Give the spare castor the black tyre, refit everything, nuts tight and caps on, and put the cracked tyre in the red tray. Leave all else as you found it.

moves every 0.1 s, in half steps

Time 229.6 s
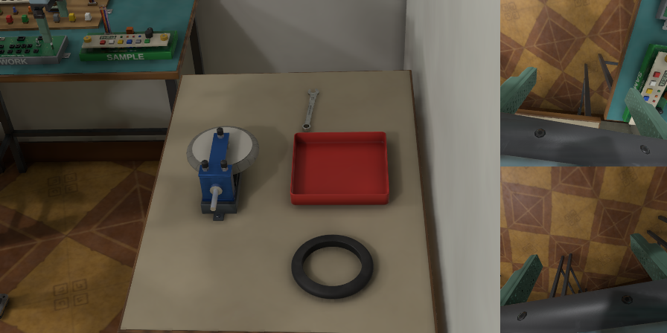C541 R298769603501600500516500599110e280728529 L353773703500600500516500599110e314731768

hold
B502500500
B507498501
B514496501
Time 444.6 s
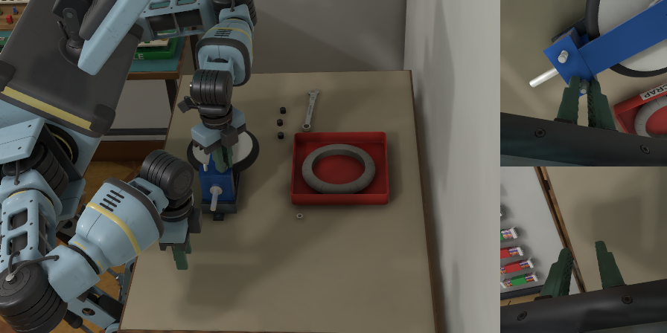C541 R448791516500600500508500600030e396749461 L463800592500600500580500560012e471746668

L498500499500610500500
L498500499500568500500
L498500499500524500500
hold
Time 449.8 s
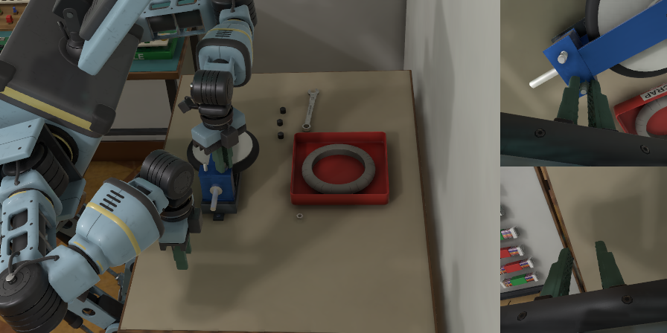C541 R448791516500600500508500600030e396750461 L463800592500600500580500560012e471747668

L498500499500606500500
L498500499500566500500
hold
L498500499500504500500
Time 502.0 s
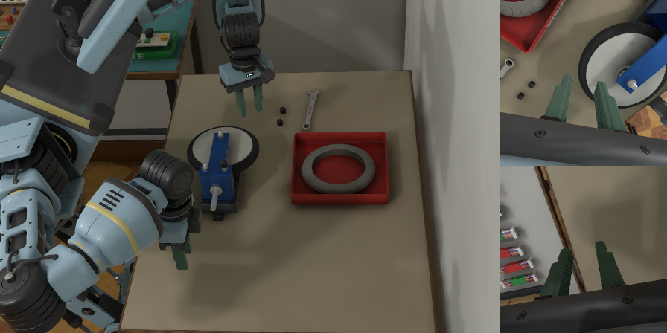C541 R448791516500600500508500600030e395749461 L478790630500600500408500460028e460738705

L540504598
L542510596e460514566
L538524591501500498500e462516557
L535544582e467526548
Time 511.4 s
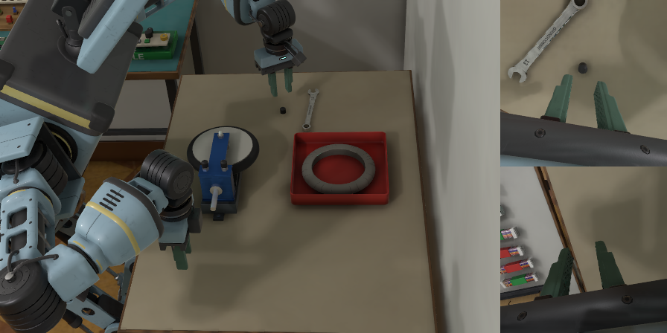C541 R448791516500600500508500600030e395749461 L494816675499600500408499460028e442752731

L502554501
L500516500
hold
hold
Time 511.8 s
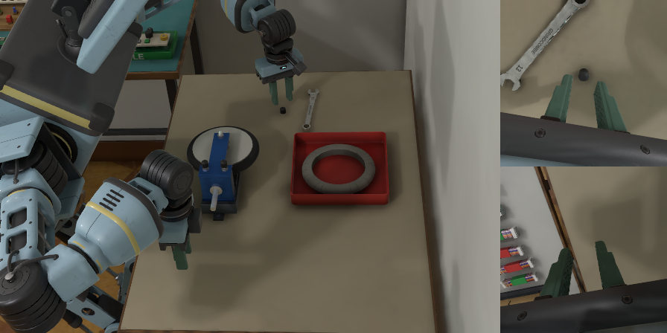C541 R448791516500600500508500600030e395749461 L494820675500600500408500460028e442755731

L500524500e500500500
L499546502
L499542502
L500526500
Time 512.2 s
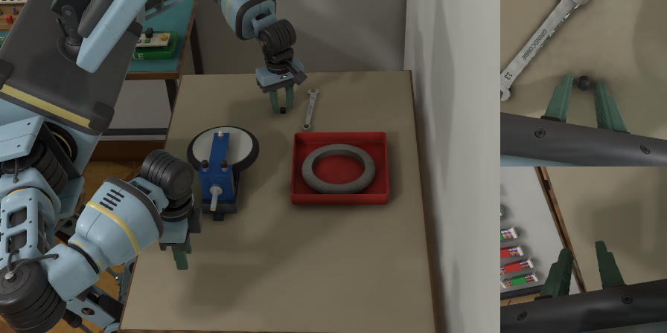C541 R448791516500600500508500600030e395748461 L494828676500600500408500460028e443756731

hold
L500502500
L500500500500500500472
hold
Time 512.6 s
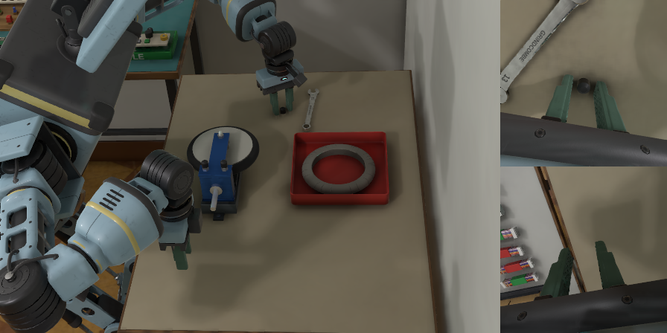C541 R448791516500600500508500600030e395748461 L494828676500600500408500460020e443757730

hold
hold
hold
hold
L500458500
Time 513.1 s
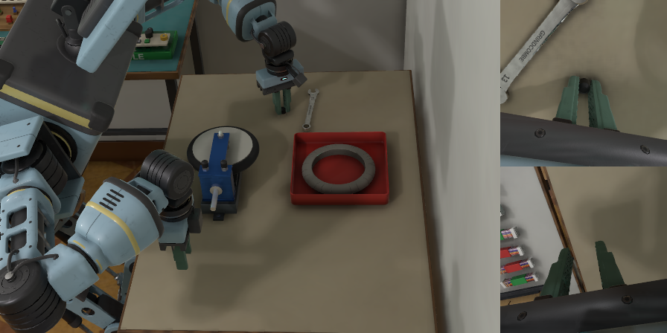C541 R448791516500600500508500600030e395748461 L493828676499600500408500460013e443757730

L498416496
L495396490
Re500502500 L490396484500500500500e498458499
L482398472e505456494
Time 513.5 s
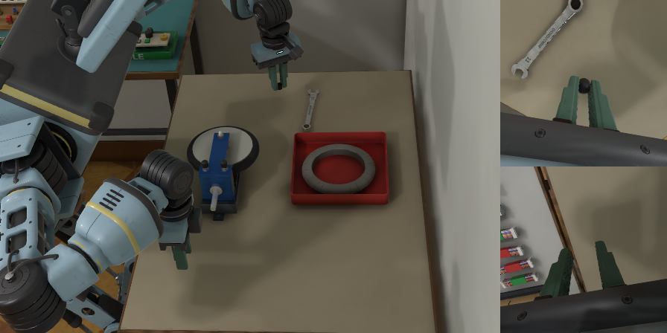C541 R448791516500600500508500600030e395748461 L492805673501600500408500460013e442749731

L473408458e509460487
L463424439
L454442424
L448468416
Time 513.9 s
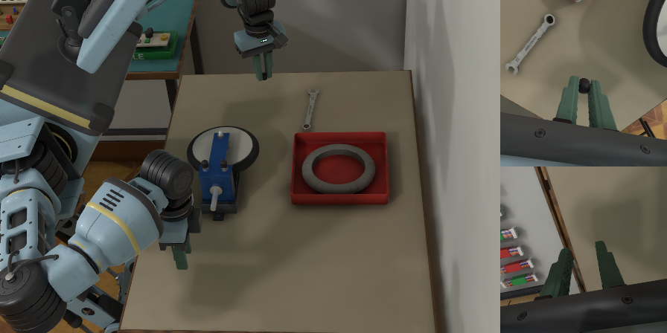C541 R448791516500600500508500600030e395749461 L483789659501600500408501460013e445742727

L445488411
L443496407e540478447
L443500407e541476440
L443502407e542480433
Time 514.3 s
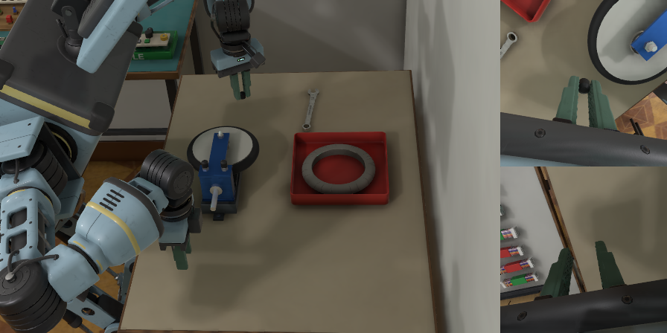C541 R448791516500600500508500600030e395749461 L471789638501600501408501460013e454737715

L443502407e541480424
L446500412
L451500422
L472500453
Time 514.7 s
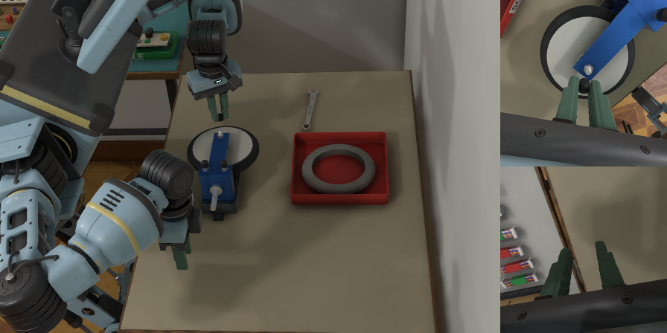C541 R448791516500600500508500600030e395749461 L460789620501600501408501461013e462733698

L492500485
hold
hold
L500522503
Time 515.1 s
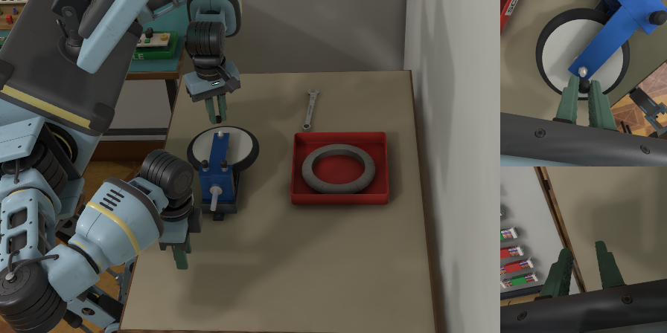C541 R448791516500600500508500600030e395749461 L459789620501600500408501460013e463733696

L502544504
L502542504
L500528503
L500522500
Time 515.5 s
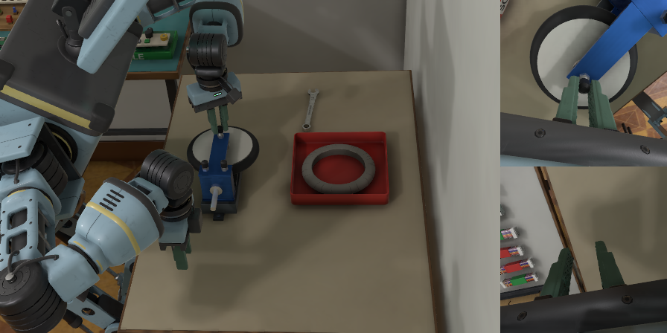C541 R448791516500600500508500600030e395749461 L459797620501600500408500460013e464737697

L500522500
L500520500
L502526501
L502526501500500503500
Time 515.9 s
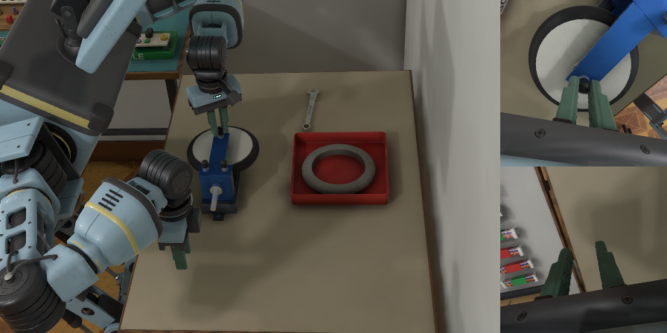C541 R448791516500600500508500600030e395749461 L459798620501600500408501460013e464738697

hold
hold
L502512501
L502498501
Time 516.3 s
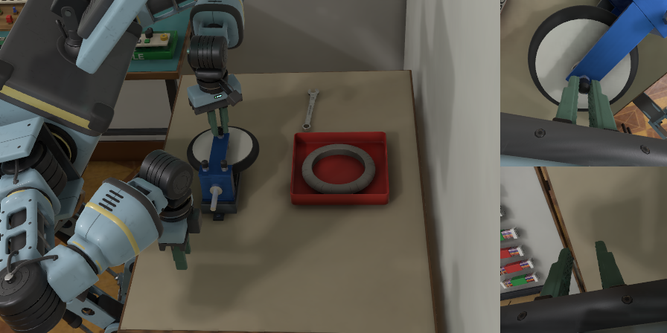C541 R448791516500600500508500600030e395749461 L459798620500600500408500460013e464739697

L502496501
hold
hold
hold
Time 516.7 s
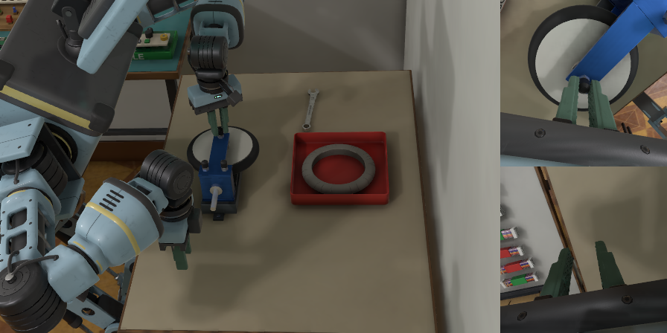C541 R448791516500600500508500600030e395749461 L459798620500600500408500460013e464739697

L500496500500500500515
hold
hold
hold
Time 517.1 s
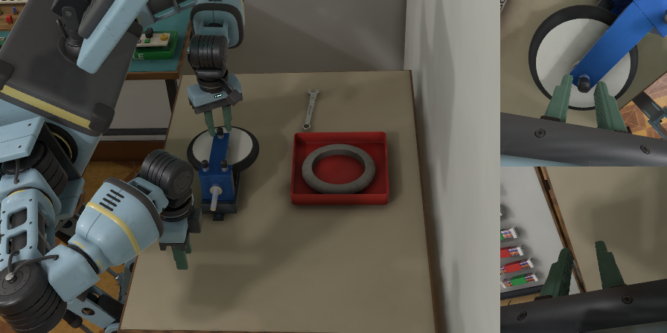C541 R448791516500600500508500600030e395749461 L459797620500600500408500460028e464738697

L500492500500500500540e497488500
L502458501500500500540e492470503
L502424504500500500527
L505408522
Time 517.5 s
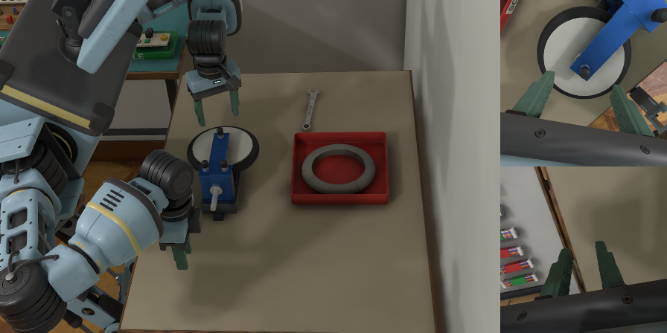C541 R448791516500600500508500600030e395749461 L460786621500600500408500461070e462733697

L509412545
L514438573
L520464593e453500583
L522482603
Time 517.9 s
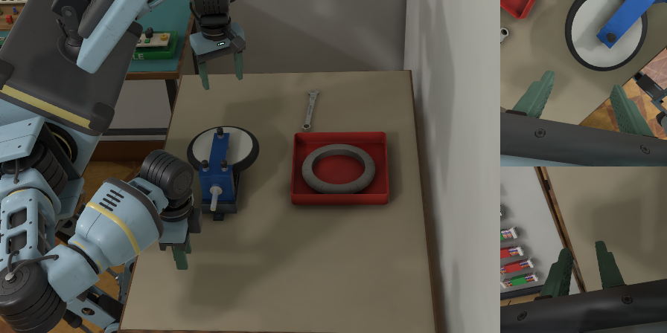C541 R448791516500600500508500600030e395749461 L463774638500600499408500461070e454729711

L521492605
L521496602
L518494589
L511496554
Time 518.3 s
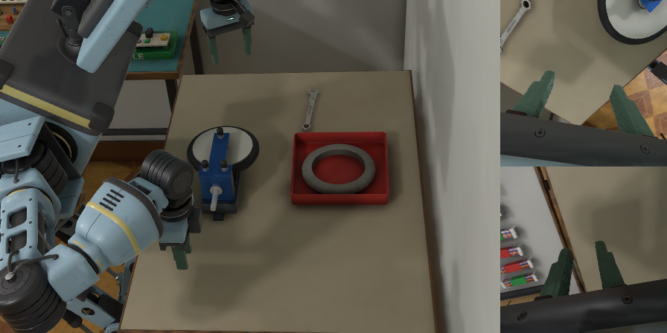C541 R448791516500600500508500600030e395749461 L467772659499600499408499460070e442735728

hold
hold
L501500498
hold
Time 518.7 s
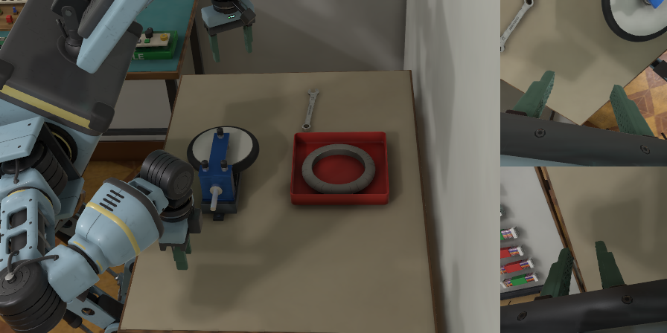C541 R448791516500600500508500600030e395749461 L468772660499600500408500461070e441736729

hold
hold
hold
hold
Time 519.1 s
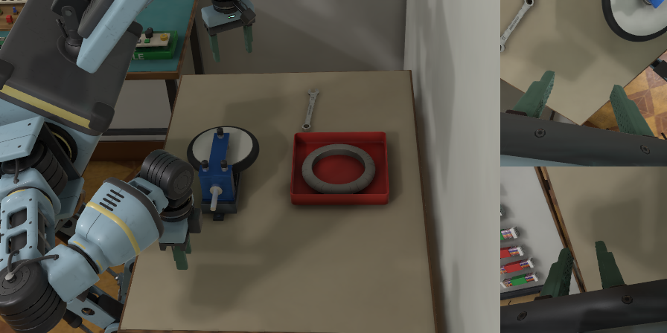C541 R448791516500600500508500600030e395749461 L468772660500600500408500461070e441736729

hold
hold
hold
hold
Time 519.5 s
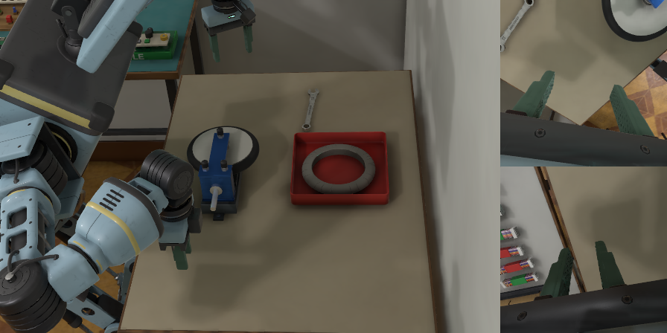C541 R448791516500600500508500600030e395749461 L468772660500600500408500461070e441736729

done
